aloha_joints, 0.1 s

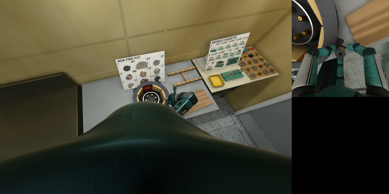R joints 47 10 92 41 -105 90, 365 -205 132, 0 0 -100, -61 -80 0, 33, tips 0 -23 153, 25 14 153, -20 12 153. Torso joints 839. Base. Camera 91 -2 911, 41 -1 -91, -2 -100 0
[0.824, 0.169, 1.611, 0.717, -1.839, 1.575, 0.22, 0.000, -0.023, 0.153, 0.025, 0.014, 0.153, -0.020, 0.012, 0.153, 0.839, 0.000, 0.000, 0.000]

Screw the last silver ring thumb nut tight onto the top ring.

[0.826, 0.097, 1.703, 0.687, -1.635, 1.850, 0.18, 0.000, -0.021, 0.152, 0.022, 0.012, 0.152, -0.018, 0.011, 0.151, 0.839, 0.000, 0.000, 0.000]
